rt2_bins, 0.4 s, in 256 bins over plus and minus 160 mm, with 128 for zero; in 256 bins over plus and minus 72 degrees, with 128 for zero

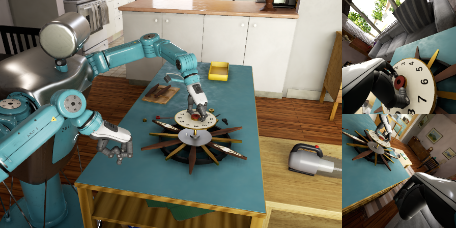R 500 -264 162, 0 0 -100, 91 42 0, 0, tips 21 44 80, 17 48 125, 6 43 74. L 668 120 111, 0 0 -100, -70 71 0, 20, tips 18 -23 107, 17 -70 108, 7 -45 63. Base. Camera 772 -873 655, -18 87 -47, 98 21 1

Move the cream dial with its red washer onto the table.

0 128 128 128 128 128 128 255 128 128 128 128 128 128 128 128 128 123 145 142 128 128 128 244 128 128 128 128 128 128 128 128 128 128 128 128
